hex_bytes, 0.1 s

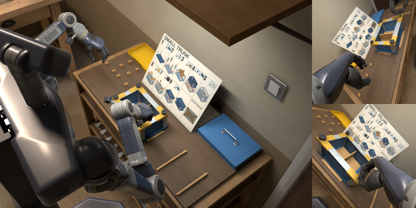R -69 1062 811, -1 100 3, 60 -1 80, 17, tips 14 28 125, 24 61 126, 7 60 125, -10 43 56, -22 42 51. L -285 1002 1153, 0 100 -1, -100 0 8, 34, tips 15 -22 124, 24 -72 126, 6 -71 125, -10 -40 66, -22 -39 60. Base. Camera 1222, 0 76 65, 100 0 0

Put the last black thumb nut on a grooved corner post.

80580280380A80A801FB1800800800800800800800800800800800800800800800800800800800800800A39800800800800800800800800800800800800800800800800800800
